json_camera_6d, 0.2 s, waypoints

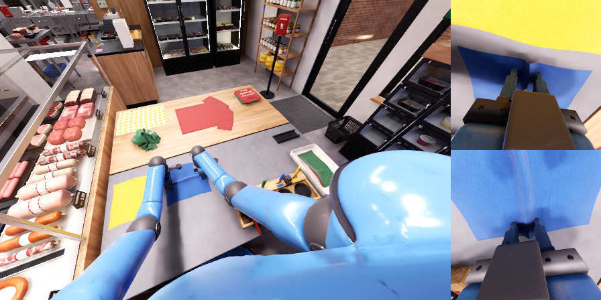R -140 156 945, 0 64 77, -34 -72 60, 34. L -331 210 901, 0 64 77, -34 -72 60, 34. Base. Camera 838, 0 -64 -77
{"right": {"position": [-0.140, 0.156, 0.945], "rotation": [-0.940, 0.264, -0.217, -0.341, -0.721, 0.603], "gripper": 0.034}, "left": {"position": [-0.331, 0.210, 0.901], "rotation": [-0.939, 0.261, -0.225, -0.344, -0.720, 0.603], "gripper": 0.034}, "base": [0.000, 0.000, 0.000]}

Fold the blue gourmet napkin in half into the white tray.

{"right": {"position": [-0.140, 0.159, 0.950], "rotation": [-0.942, 0.258, -0.216, -0.337, -0.721, 0.605], "gripper": 0.030}, "left": {"position": [-0.331, 0.212, 0.905], "rotation": [-0.940, 0.263, -0.215, -0.340, -0.720, 0.605], "gripper": 0.032}, "base": [0.000, -0.001, 0.001]}
